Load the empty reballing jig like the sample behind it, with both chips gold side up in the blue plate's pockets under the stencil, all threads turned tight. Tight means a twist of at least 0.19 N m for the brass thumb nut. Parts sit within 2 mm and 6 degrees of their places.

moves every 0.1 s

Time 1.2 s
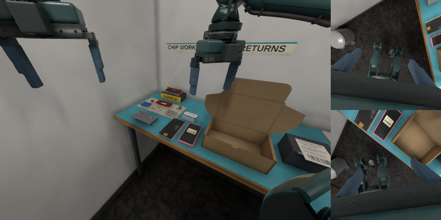C531 R533530329500600501595500532110e596494292 L448520310500600500595500532110e414479244 E482531

hold
R500498500 L500498500
R500492500e500492500 L500492500e500492500
R500485500e500484500 L500485500e500484500
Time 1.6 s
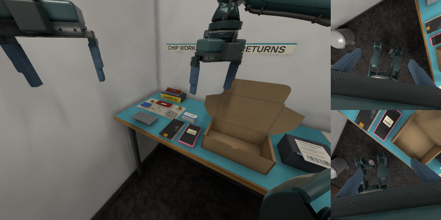C531 R533530329500600501595500532110e595495291 L448519310500600500595500532110e414480244 E482531

R500479500e500479500 L500479500e500479500
R500474500e499478500 L500475500e501479500
R500474500e499478500 L500474500e501479501
R500478499e500479500 L500478500e500479500
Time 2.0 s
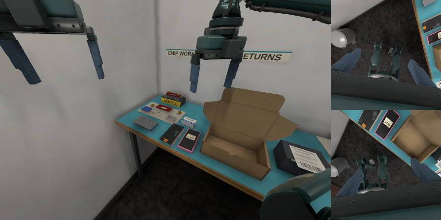C531 R533528329500600501595500532110e595495292 L448518310500600500595500532110e415480245 E482531

R500479500e500479500 L500479500e500479500
R500480500e500479500 L500480500e500479500
R500480500e500479500 L500480500e500479500
R500480500e500479500 L500480500e500479500
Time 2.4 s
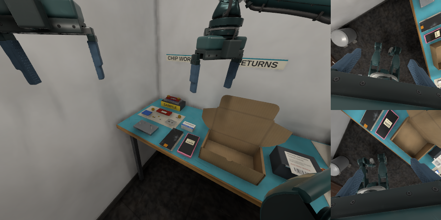C531 R533529329500600501595500532110e595495291 L448518310500600500595500532110e415480244 E482531

R500480500e500479500 L500479500e500479500
R500481500e500480500 L500481500e500479500
R500485500e501481501 L500485500e498480500
R500492500e502487501 L500492500e498486500
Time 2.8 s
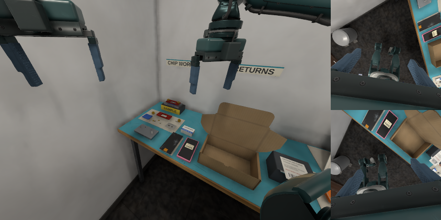C531 R533530329500600501595500532110e595495292 L448519310500600500595500532110e414480244 E482531

hold
hold
hold
hold
hold
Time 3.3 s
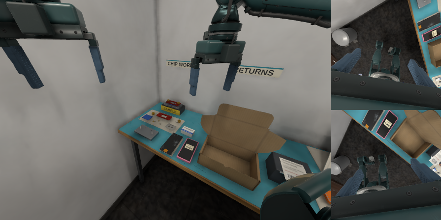C531 R533531329500600501595500532110e596495292 L448520310500600499595500532110e414479244 E482531

B501500497
B504499489
B509498479
B513498468
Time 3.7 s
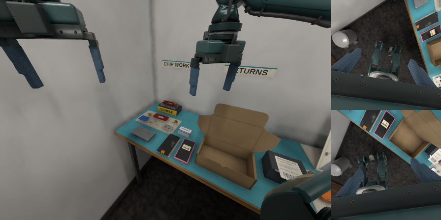C530 R533531329500600501595500532110e595495292 L448520310500600500595500532110e414479243 E482531

B517497458
B521496449
B524495441
B526494434
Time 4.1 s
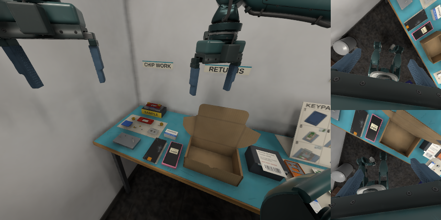C531 R533531329500600501595500532110e594495292 L448520310500600499595500532110e414479241 E482531

B528493429
B530493425
B532493422
B532492420
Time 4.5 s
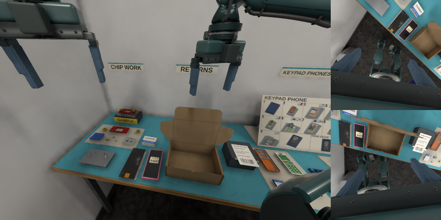C531 R533531329500600501595500532110e594495293 L448520310500600499595500532110e414479240 E482531

B532492420
B531493422
B530493425
B528493430
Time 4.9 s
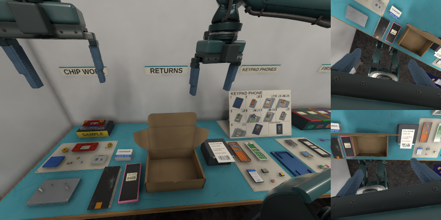C531 R533531329500600501595500532110e594495292 L448520310500600499595500532110e414479240 E482531

B526494436
B523495443
B519496451
B515497460
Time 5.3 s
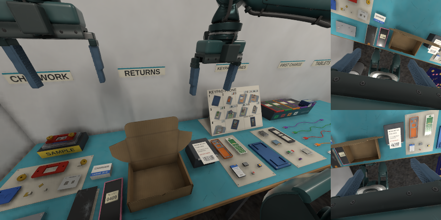C531 R533531329500600500595500532110e595495292 L448520310500600499595500532110e414479242 E482531

B512498470
B508499480
B504499491
hold
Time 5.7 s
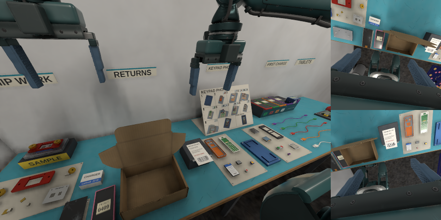C531 R533531329500600501595500532110e596495291 L448520310500600499595500532110e414479244 E482531

hold
hold
hold
hold
E504501
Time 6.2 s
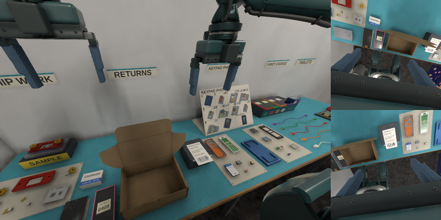C531 R533531329500600501595500532110e596495292 L448520310500600499595500532110e414479244 E482531

E522504
E551509
E584515
E614521
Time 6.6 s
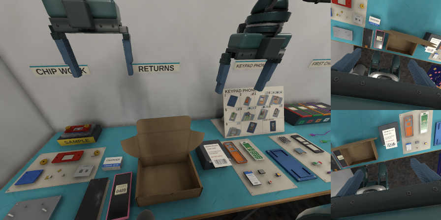C533 R556530319500600501600500509110e608494268 L469519320500600499600500510110e420478264 E495533

E636525
E648527
E648527
E637526
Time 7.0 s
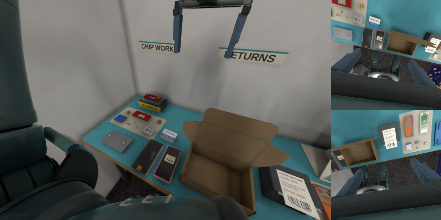C540 R598527270500600501586500449110e611491198 L528516322500600500587500450110e456476304 E531540

E615522
E584516
E549509
hold
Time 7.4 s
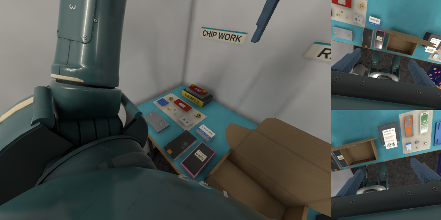C543 R606526234500600501563500423110e593490162 L559515307500600500564500423110e485475315 E551543

hold
hold
hold
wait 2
L498501508500496500500
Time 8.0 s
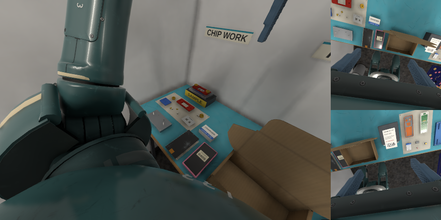C544 R607526232500600501562500422110e592490161 L560515306500600500563500422110e487474316 E552544

L495502518500491500500
L492504531500485500500e491508517
L489509540500480500500e489511521
L486519545500476500500e484515526
